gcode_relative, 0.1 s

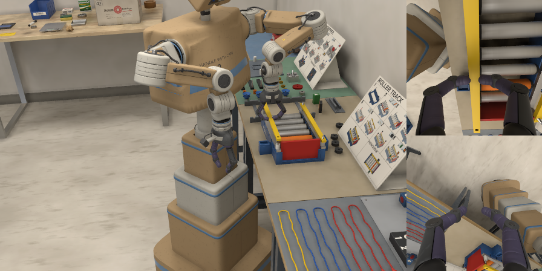R 342 -328 185, 0 0 -100, -98 18 0, 27, tips 0 -22 146, 0 21 147. L 226 140 111, -1 2 -100, 72 69 0, 12, tips 0 15 129, 0 -14 130. Base. Camera 1089 -1250 995, -58 64 -50, 76 64 -5

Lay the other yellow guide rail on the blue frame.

T1 G91 G1 X0.0 Y0.0 Z0.0 A0.0 B0.0 C0.0 S27.2
T2 G91 G1 X0.6 Y-0.8 Z-0.5 A0.0 B0.0 C0.0 S0.0
